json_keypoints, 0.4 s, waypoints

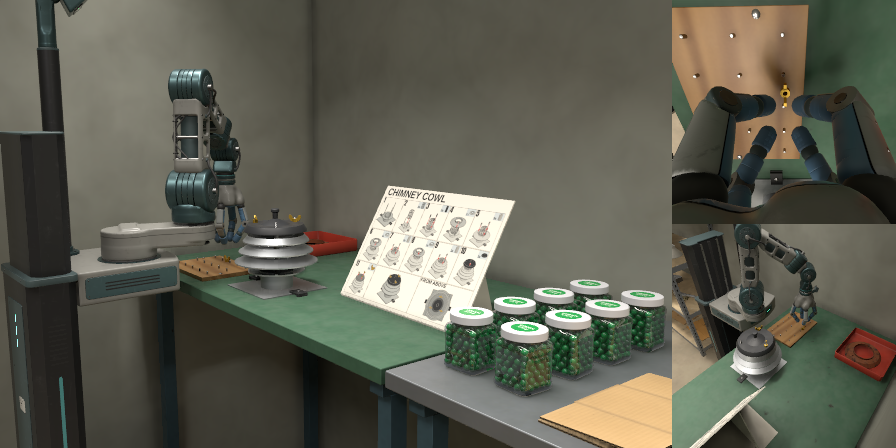R 404 108 88, -1 -1 -100, 67 -74 0, 32, tips 0 -25 158, 25 0 157, 0 26 157, -26 0 157. Base. Camera -610 -1707 437, 61 78 -15, 78 -62 -1
{"arm": {"points": [405.4, 109.3, 207.7, 386.9, 127.4, 87.6, 421.8, 88.6, 87.7], "thumb": [0.0, -25.3, 157.7], "index": [25.0, 0.0, 157.1], "middle": [0.0, 25.9, 157.1], "ring": [-25.6, 0.0, 157.4]}, "base": [0.0, 0.0, 0.000]}

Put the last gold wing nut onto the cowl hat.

{"arm": {"points": [405.5, 113.6, 174.3, 387.8, 133.0, 54.3, 423.4, 94.6, 54.3], "thumb": [0.0, -23.9, 157.7], "index": [24.0, 0.0, 157.1], "middle": [0.0, 24.8, 157.2], "ring": [-24.6, 0.0, 157.4]}}
